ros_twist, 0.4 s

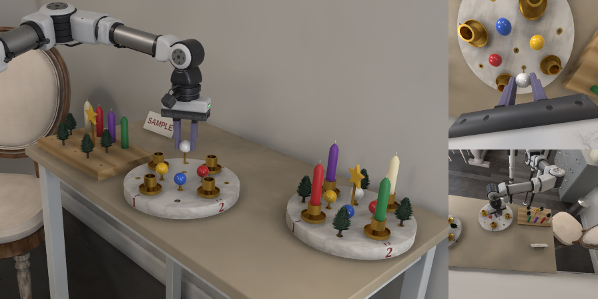R 672 -282 105, 0 -1 -100, -43 90 -1, 28. Base. Camera -252 -1058 575, 76 54 -37, 59 -80 5

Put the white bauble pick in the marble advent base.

twist: {linear: {x: 0.000, y: -0.001, z: -0.012}, angular: {x: -0.01, y: 0.00, z: -0.01}}
gripper: {position: 0.000}
cmd_vel: {linear: {x: 0.000, y: 0.000}, angular: {z: 0.000}}
